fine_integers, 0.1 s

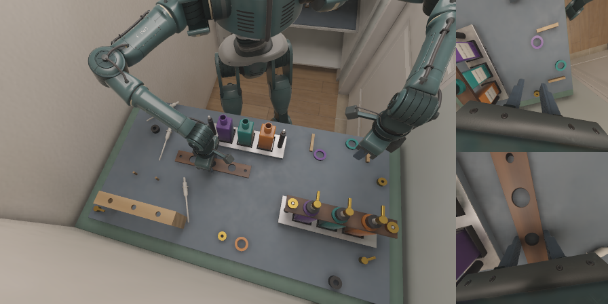R 451 -257 21, 0 0 -100, 91 -41 0, 45. L 560 180 180, 0 1 -100, -60 80 0, 32. Base. Camera 756 -176 783, -40 -2 -91, 16 98 -9
45070,-25693,2107,-26375,-17002,-42,4493,55975,18001,17988,-9865,29816,77,3198,0,0,0

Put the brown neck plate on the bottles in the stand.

45071,-25695,2708,-26355,-16993,-36,3707,55954,18017,17974,-9864,29817,80,3198,-1,8,0
